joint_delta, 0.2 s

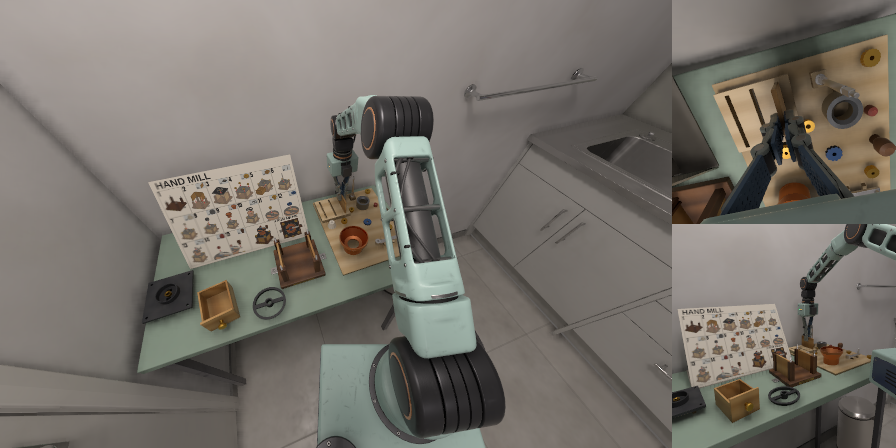R joints -7 55 6 66 -6 59 -7, 653 114 81, 1 0 -100, 35 -94 0, 5. Torso joints 378. Base. Camera -3 135 690, 64 0 -77, 0 -100 0

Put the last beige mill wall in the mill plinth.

R499467507510497524483495 B500500500
